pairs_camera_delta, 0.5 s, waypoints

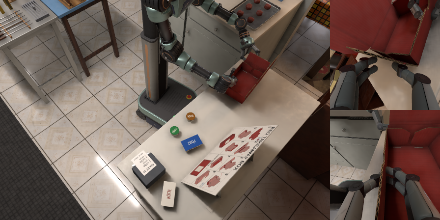R 398 -193 1444, 42 -26 87, 83 49 -26, 0, tips 0 -7 144, 12 7 146, -12 6 145. L 532 -298 1459, 29 96 1, -72 21 67, 31, tips 0 24 145, 12 -25 147, -12 -24 147. Base. Camera 2024, 1 -49 -87

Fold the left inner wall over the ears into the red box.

R: position x=-3 y=+2 z=+5 rotation rx=+0.4 ry=-0.8 rz=+0.0 thumb thumb_x=+0 thumb_y=+30 thumb_z=-20 index index_x=+0 index_y=-27 index_z=-16 middle middle_x=+0 middle_y=-24 middle_z=-13 | L: position x=-3 y=+4 z=-3 rotation rx=+2.5 ry=+9.3 rz=+0.7 grip=+4 thumb thumb_x=+0 thumb_y=+4 thumb_z=+0 index index_x=+0 index_y=+0 index_z=+0 middle middle_x=+0 middle_y=-1 middle_z=+0 | base forward=+0 left=+0 turn_left=+0.0
